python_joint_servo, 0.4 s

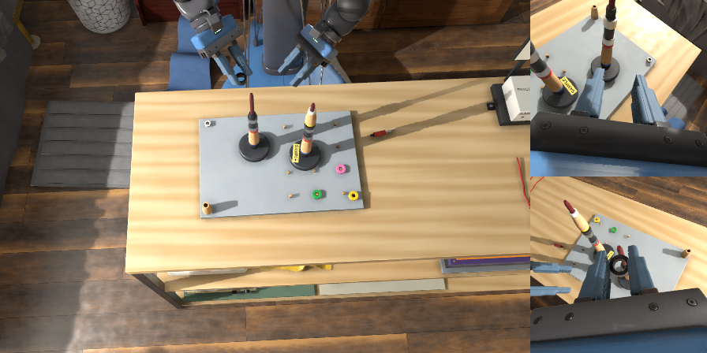R joints 10 5 138 35 -102 153, 503 -161 340, 61 47 -64, 61 -79 0, 26. L joints -23 -11 126 29 -68 148, 434 -39 221, 46 -68 -57, -83 -56 0, 37. Torso joints 746. Base. Camera 1129 -135 1290, -37 2 -93, 5 100 0
right.servo_j([0.170, 0.094, 2.401, 0.615, -1.773, 2.677])
right.gripper.move(0.026)
left.servo_j([-0.393, -0.189, 2.202, 0.505, -1.186, 2.577])
left.gripper.move(0.037)
torso.move(0.746)
base.move(0.000, 0.000, 0.000)

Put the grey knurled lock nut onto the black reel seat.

right.servo_j([0.098, 0.131, 2.323, 0.562, -1.714, 2.691])
right.gripper.move(0.000)
left.servo_j([-0.394, -0.189, 2.202, 0.504, -1.186, 2.578])
